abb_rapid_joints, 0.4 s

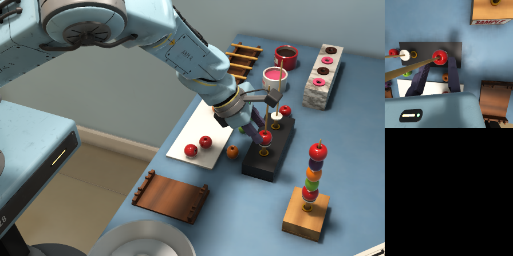R joints -7 54 41 109 -122 48 -79, 563 310 101, 55 12 -83, 20 -98 0, 40. Torso joints 531. Camera 739 -334 740, -33 66 -68, 91 40 -5
MoveAbsJ [-7.2,54.4,41.3,108.8,-122.4,48.4,-79.1], vmax, fine, tool0;
g_MoveTo 39.7;
Set_torso [530.8];

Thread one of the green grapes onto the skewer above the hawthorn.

MoveAbsJ [-10.5,50.9,43.7,113.7,-120.4,54.2,-75.5], vmax, fine, tool0;
